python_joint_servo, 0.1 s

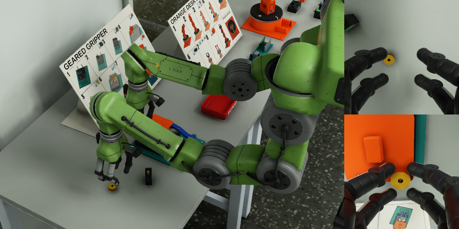R joints -21 35 16 55 131 133 64, 597 4 944, 0 0 -100, 3 100 0, 12, tips 19 -14 147, 18 14 146, -18 14 146, -18 -14 147. L joints 6 -1 56 58 117 151 20, 531 245 973, 0 0 -100, 1 100 0, 34, tips 19 25 147, 18 -25 147, -18 -24 147, -18 25 146. Torso joints 782. Base. Camera -109 1068 2130, 36 -65 -67, -88 -48 0
right.servo_j([-0.374, 0.602, 0.280, 0.960, 2.278, 2.328, 1.113])
right.gripper.move(0.012)
right.move_thumb(0.019, -0.014, 0.147)
right.move_index(0.018, 0.014, 0.146)
right.move_middle(-0.018, 0.014, 0.146)
right.move_ring(-0.018, -0.014, 0.147)
left.servo_j([0.105, -0.012, 0.984, 1.020, 2.050, 2.639, 0.357])
left.gripper.move(0.034)
left.move_thumb(0.019, 0.025, 0.147)
left.move_index(0.018, -0.025, 0.147)
left.move_middle(-0.018, -0.024, 0.147)
left.move_ring(-0.018, 0.025, 0.146)
torso.move(0.782)
base.move(0.000, 0.000, 0.000)

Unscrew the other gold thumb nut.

right.servo_j([-0.373, 0.627, 0.223, 1.001, 2.264, 2.349, 1.621])
right.gripper.move(0.013)
left.move_middle(-0.018, -0.025, 0.147)
left.move_ring(-0.018, 0.025, 0.147)
